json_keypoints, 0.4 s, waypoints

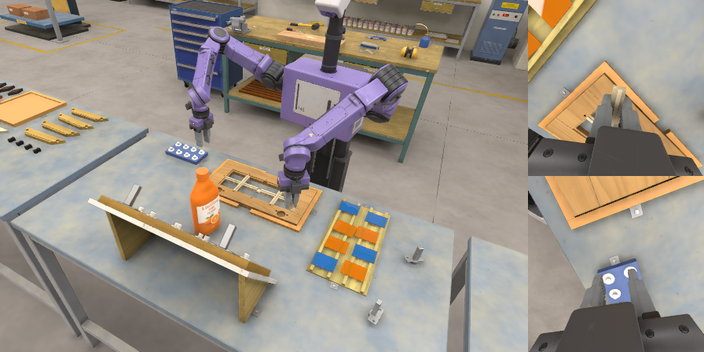R 438 -349 107, 0 0 -100, 100 -1 0, 35. L 545 155 113, 0 0 -100, 71 -70 0, 15. Base. Camera 1292 537 865, -66 -44 -61, -58 82 4
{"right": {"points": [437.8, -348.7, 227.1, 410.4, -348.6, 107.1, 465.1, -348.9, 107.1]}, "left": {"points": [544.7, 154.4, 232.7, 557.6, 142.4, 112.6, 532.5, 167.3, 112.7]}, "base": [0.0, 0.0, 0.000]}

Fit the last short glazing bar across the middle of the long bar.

{"right": {"points": [437.8, -349.0, 227.2, 410.4, -348.8, 107.2, 465.1, -349.1, 107.2]}, "left": {"points": [494.7, -3.0, 217.5, 498.2, -12.7, 97.5, 491.4, 6.5, 97.5]}}
